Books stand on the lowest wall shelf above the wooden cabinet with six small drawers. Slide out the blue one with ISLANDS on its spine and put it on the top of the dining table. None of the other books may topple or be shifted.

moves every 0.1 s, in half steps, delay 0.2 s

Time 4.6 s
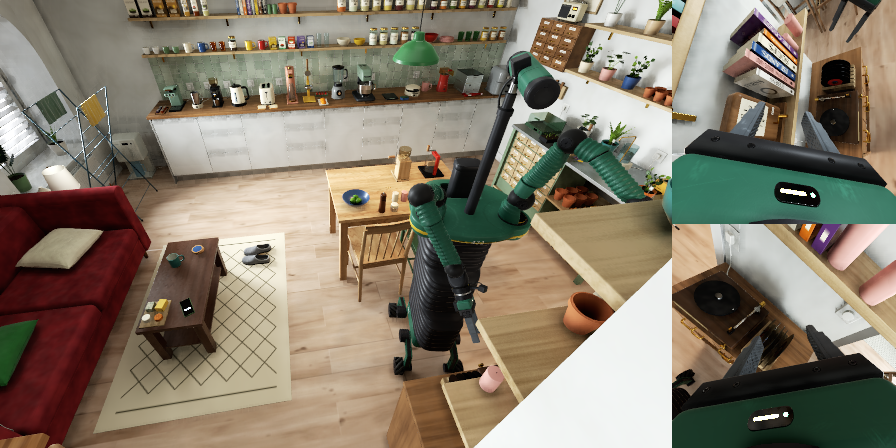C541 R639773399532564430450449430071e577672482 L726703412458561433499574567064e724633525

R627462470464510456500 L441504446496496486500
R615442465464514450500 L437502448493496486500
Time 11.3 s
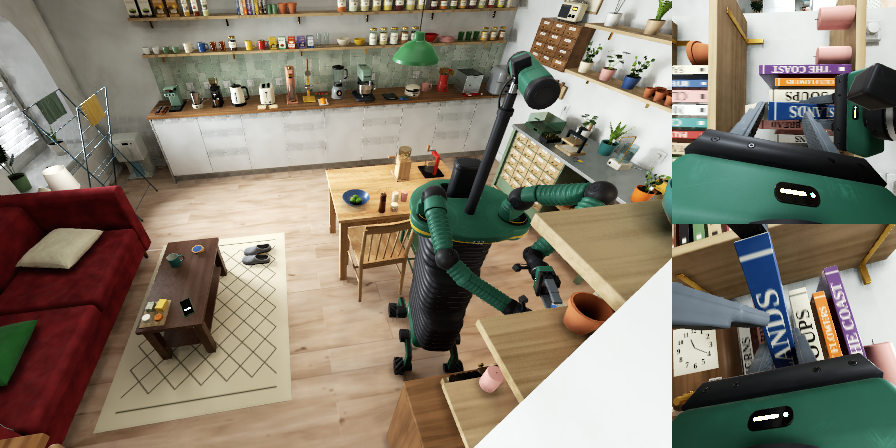C541 R681728370513448416401500485030e611733467 L679716396479495402522597490064e738658485

R495490524519500503500 L558492519524474503500
R494490529521498503500 L561492518526474504500
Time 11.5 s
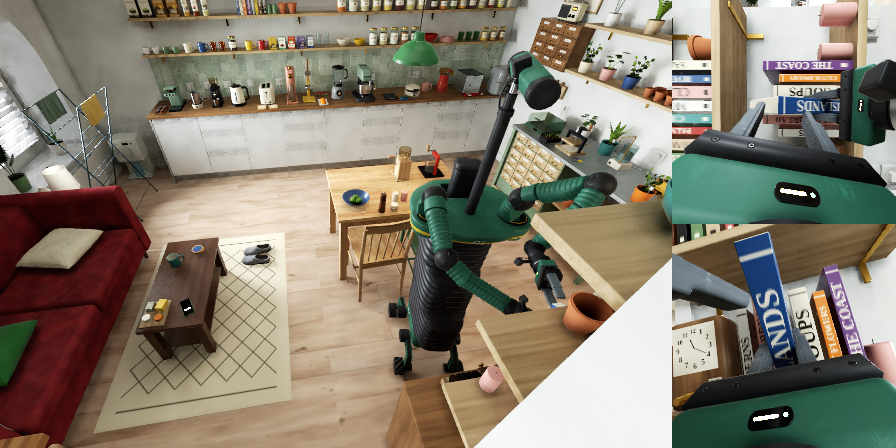C541 R681728370513450414401500485030e608732466 L683714398485501401522598498064e737651491

R490480536524498503500 L561492518526474504500
R489474543527500502500 L558492521526472504500
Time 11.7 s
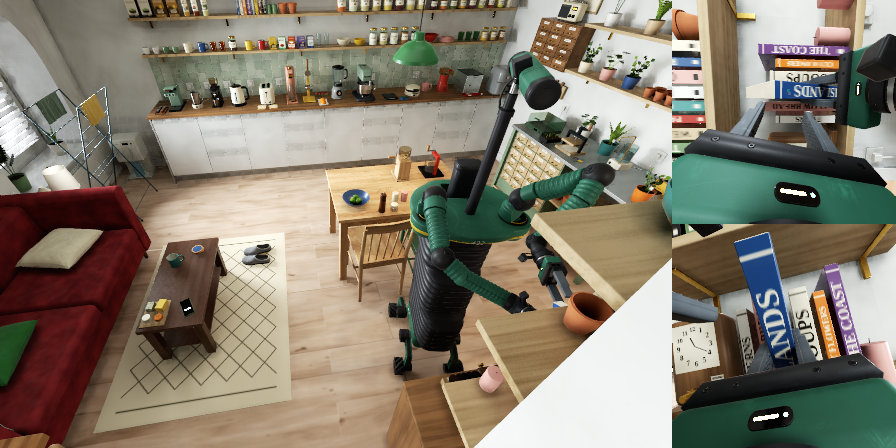C541 R681729373514460409401500485030e603730466 L690714399494510401520598509064e734645499

R489476559529500504500 L546494527525472508500
R487480573526500504500 L532494533522470511500
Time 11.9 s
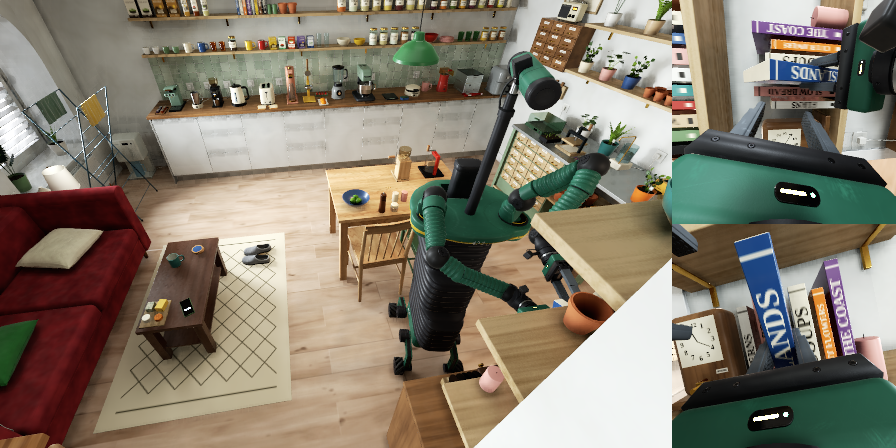C541 R680729376515472405401500484030e597727466 L697714400504520402517596520064e730640506

R482480591519500503500 L522494535521470513500
R479484601514500502500 L517492536519470514500
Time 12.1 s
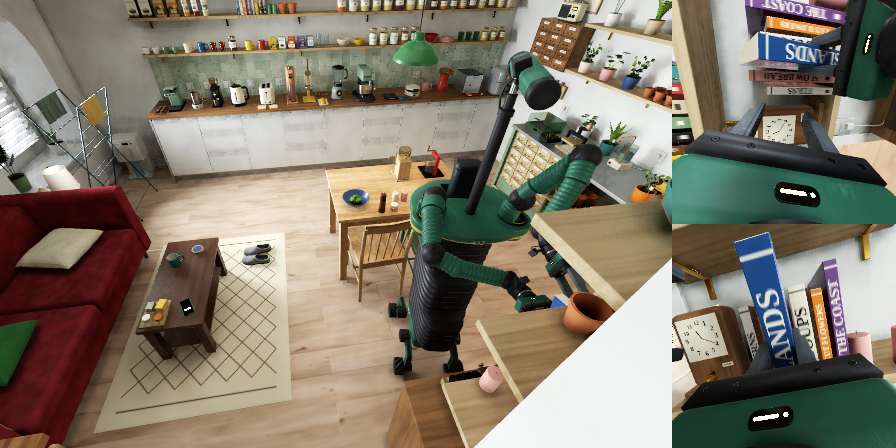C541 R679728383516486402401500484030e592724467 L702714403513529405511595530064e725636513

R467492593514502499500 L515492534518470513500
R452502577517506499500 L517494536517470514500
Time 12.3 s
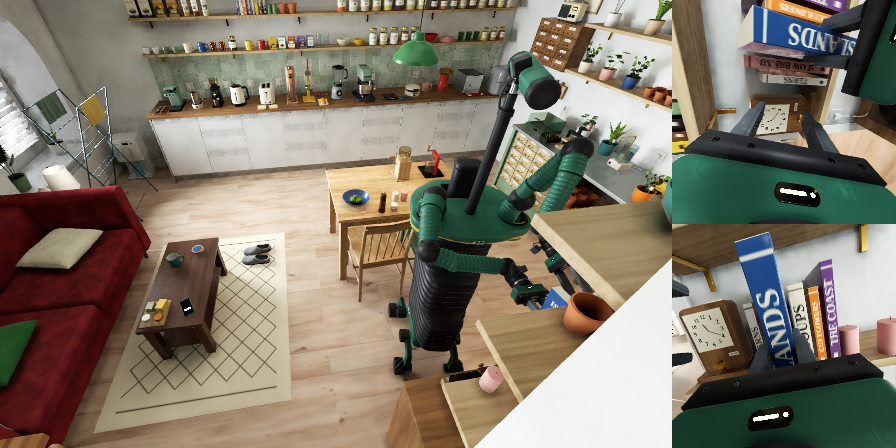C541 R677727393516495401401500484030e588722468 L704713406521536409503593538064e719634518

R428520546521512497500 L517496536518470516500
R406536519522516496500 L517494536517470517500
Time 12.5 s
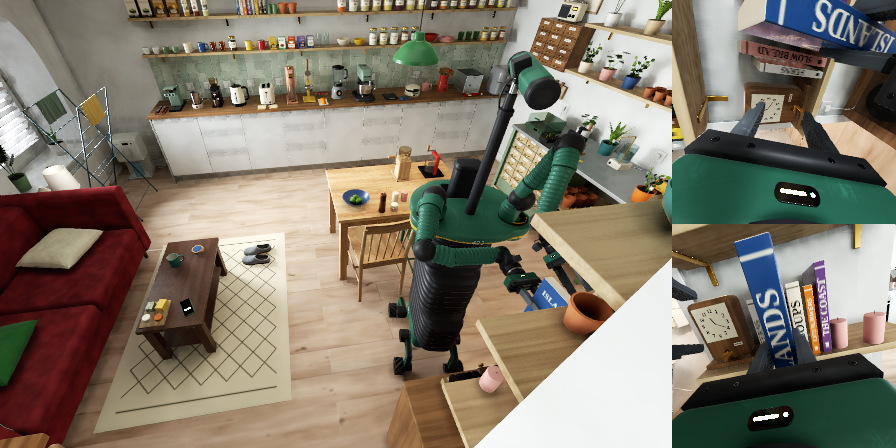C541 R674728403515503401401501485030e585723469 L706713409529543415493590543064e714633522

R394546506524518494500 L515494534515470516500
R390548505524518494500 L515496534514470517500
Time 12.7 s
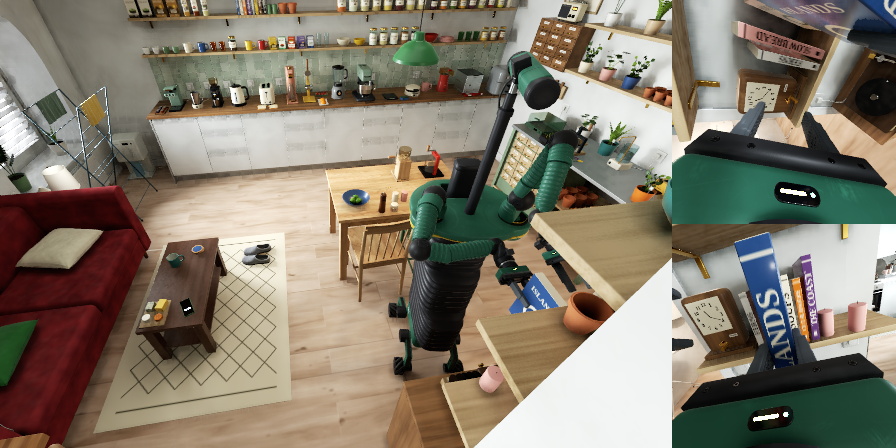C541 R666732407511514402401502490030e578724472 L708713413535550421483586547064e711632525

R390546508525518495500 L515496537514468517500
R392544512525518495500 L517494539514468517500
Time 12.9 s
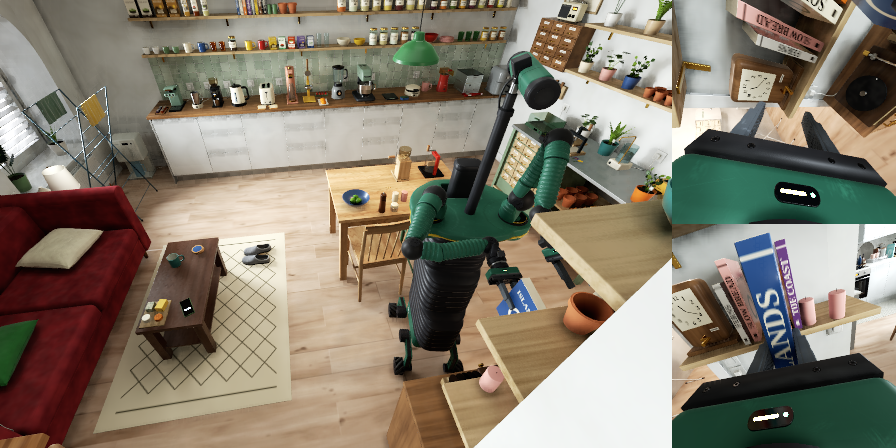C541 R654738408505525403400505496030e571726476 L709713416540557428472582549064e709632527

R394544512525518495500 L518494540513468519500
R394544512524518497500 L520494538511468518500
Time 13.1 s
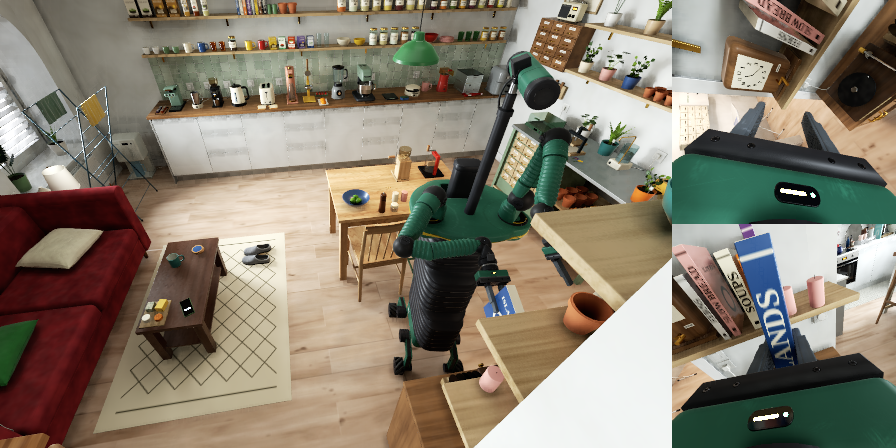C541 R642745408500536407400506502030e564727482 L710712419544563436461578550064e708632527

R394546512525518498500 L517496533510472516500
R396546513525518498500 L513496530508476515500
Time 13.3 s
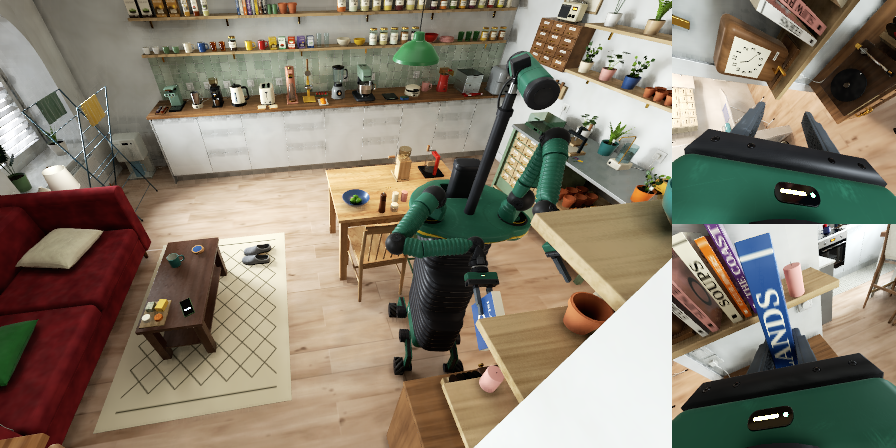C541 R631750409495546411401507509030e558728488 L712712423546569444450572548064e708632527

R398544514525518498500 L512496523506482511500
R399544516527518497500 L510494516505490507500
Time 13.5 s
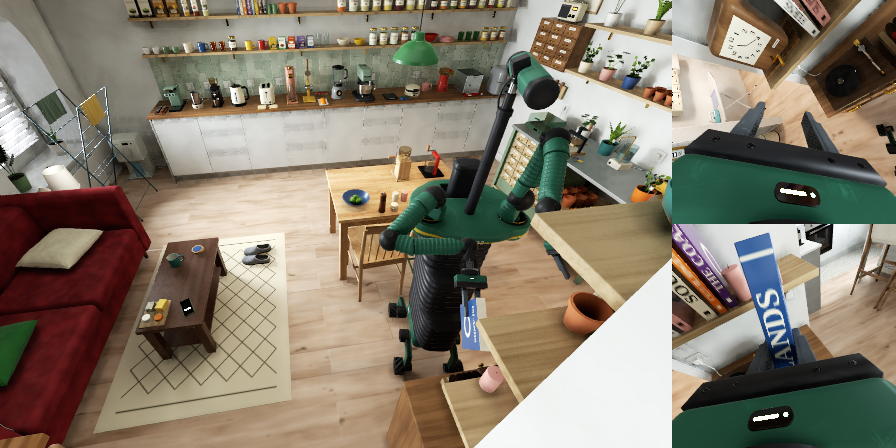C541 R620757410490556418402507516030e552728494 L713712425547573450442568545064e709632527

R399544516527518497500 L506496511
R402542515525516498500 L506496508500498500500
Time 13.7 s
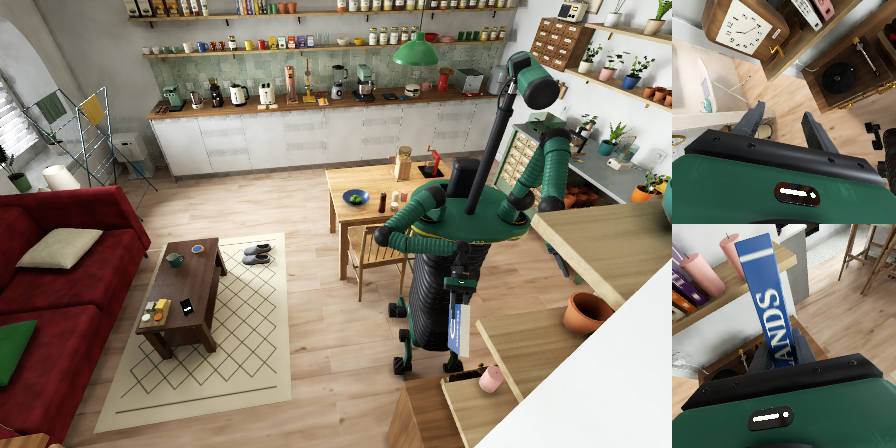C541 R606764412486568428403506525030e548728499 L714712427547576455436564543064e709632527

R412536516521514500500
R424528514518514500500e489502522
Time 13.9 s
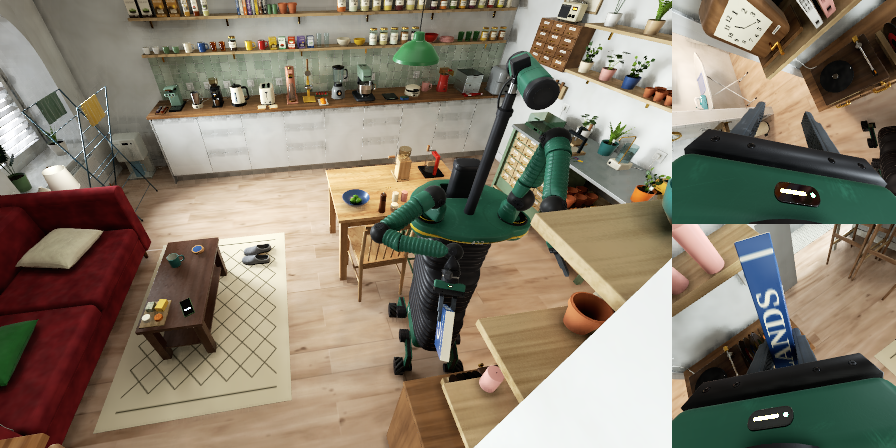C541 R597768413483574435405505530030e545728504 L714712427547577456436564543064e709632527

R448518511513510501500
R471508509507506501500
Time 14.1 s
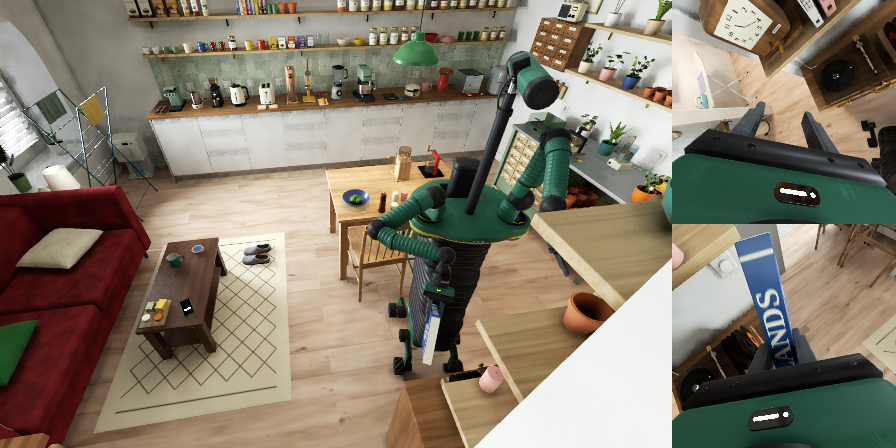C541 R586774414480581445407502536030e544728506 L714712427547576456436564542064e709632527

R489498506
hold
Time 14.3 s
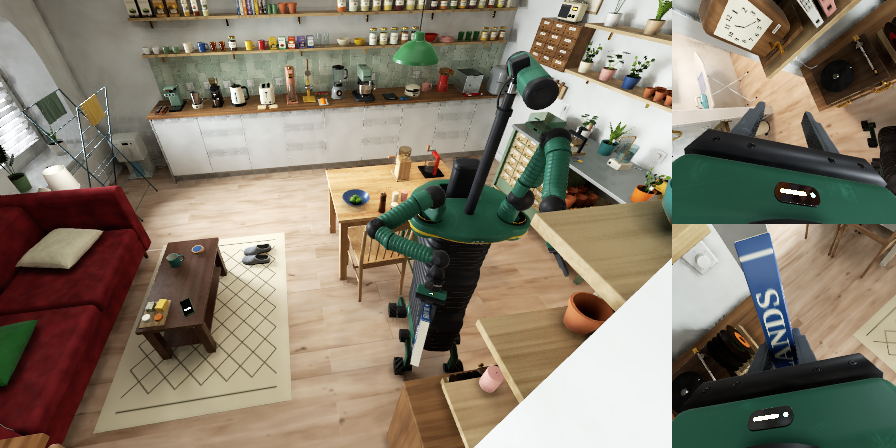C541 R582776415480583448407501538030e544728507 L714712427547576456436564543064e709632527

L505496507
hold
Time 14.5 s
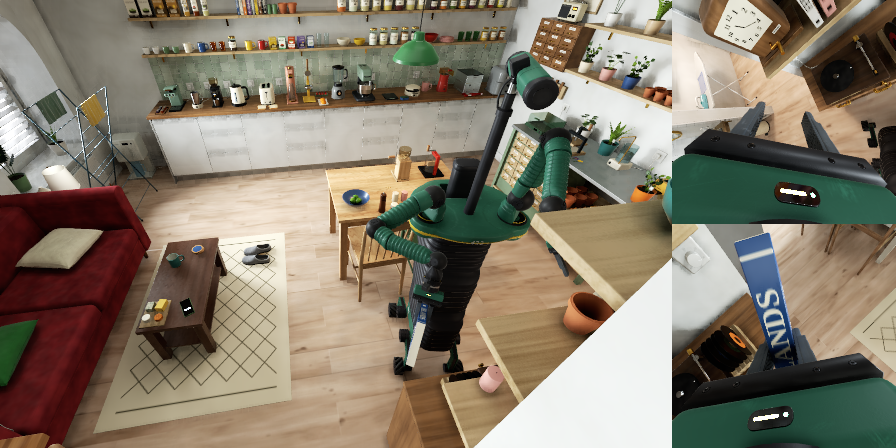C541 R581776415479583449408500538030e543728508 L714712427547576456436564543064e709632527

hold
hold
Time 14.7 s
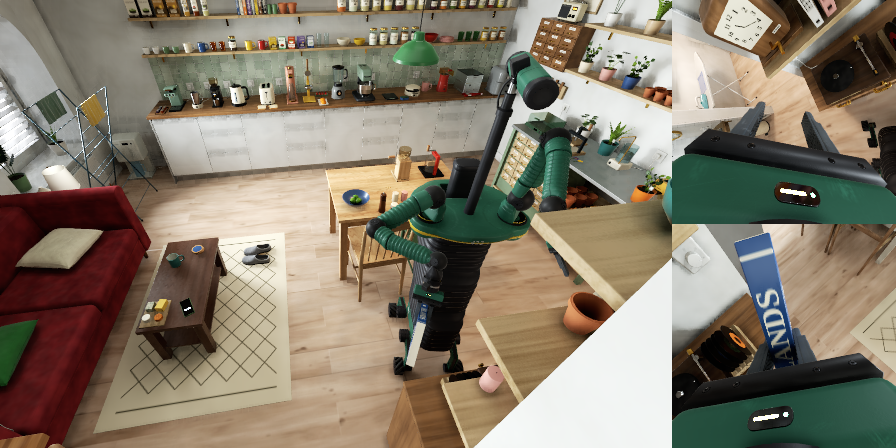C541 R581776415479583449408500538030e544728507 L714712427547576456436564542064e709632527

L506496508
R508488507 L508494509
L508492509
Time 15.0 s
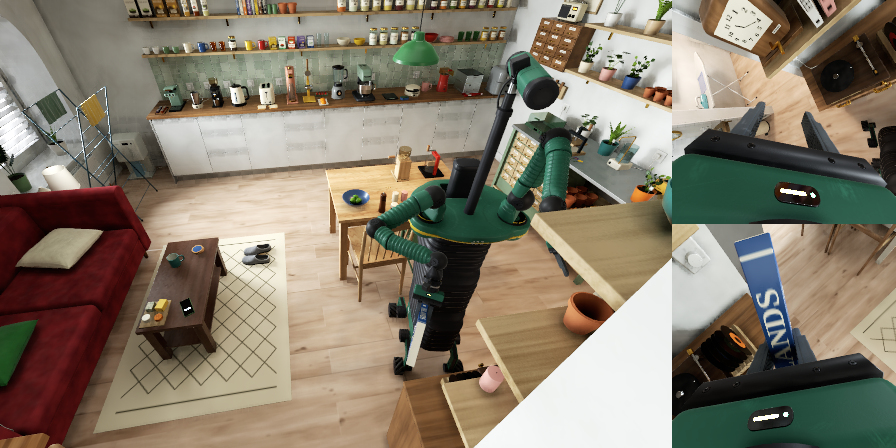C541 R581776415479583449408500538030e544728507 L714712427547576456436564543064e709632527

hold
L506496508
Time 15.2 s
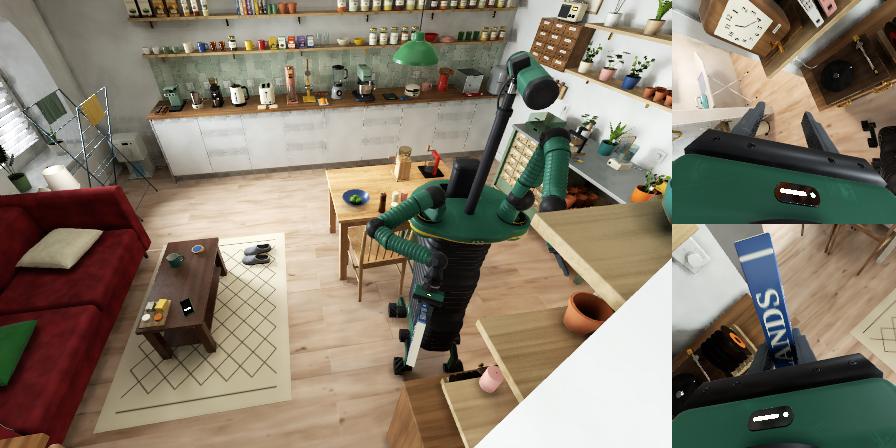C541 R582776415479583449408500538030e544728507 L714712428547576456436564542064e708632528

hold
hold
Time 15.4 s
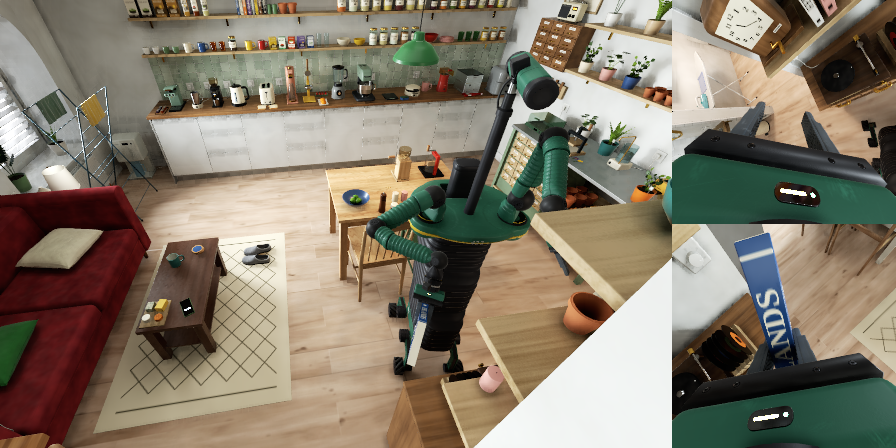C541 R582776415479583449408500538030e544728507 L714711428547576456436564542064e707632528

B501498498
B504495491
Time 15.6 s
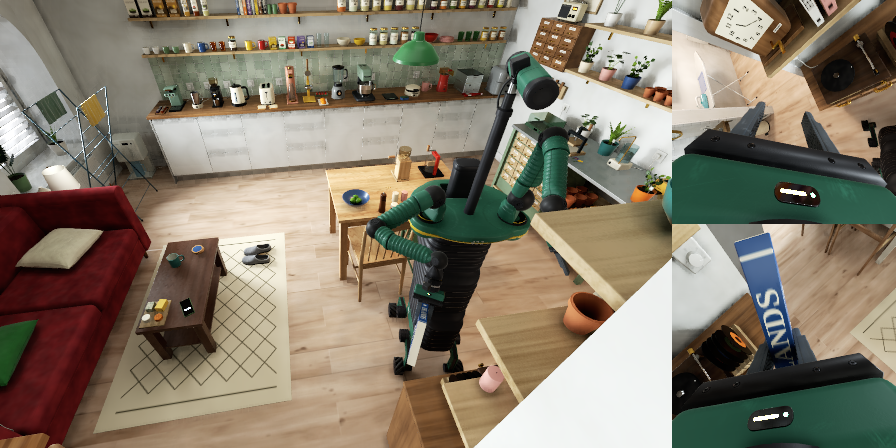C541 R582776415479583449408500538030e544728507 L715711428547576456436564542064e707632528

B509491483
B514487476
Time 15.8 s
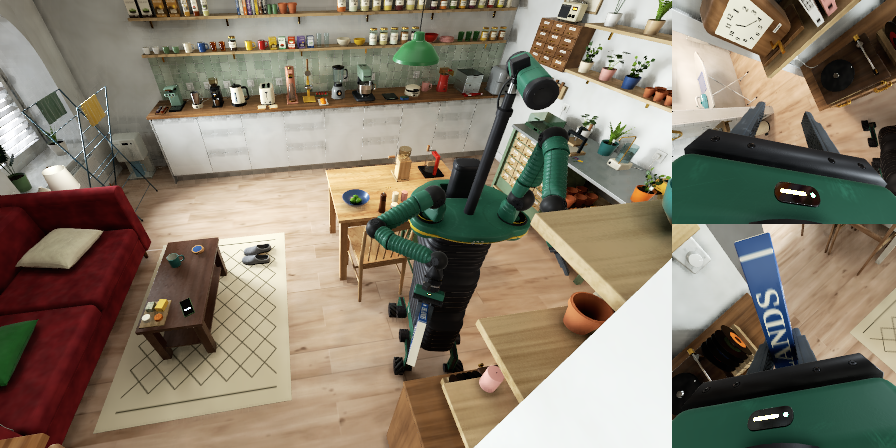C541 R581776415478583449408500539030e542728508 L714711428547576456436564543064e706632527

B518482468
B521478459
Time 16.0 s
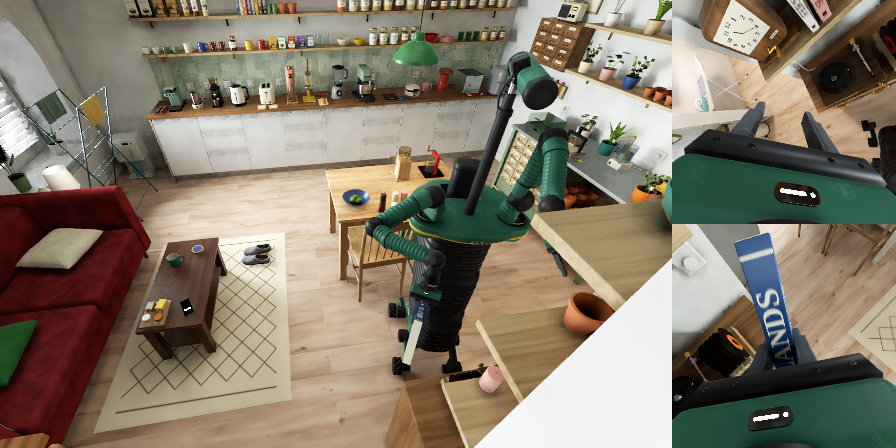C541 R575775416477583449409500542030e537728510 L708711424545577454437564545064e702632522

B525474452
B529470446
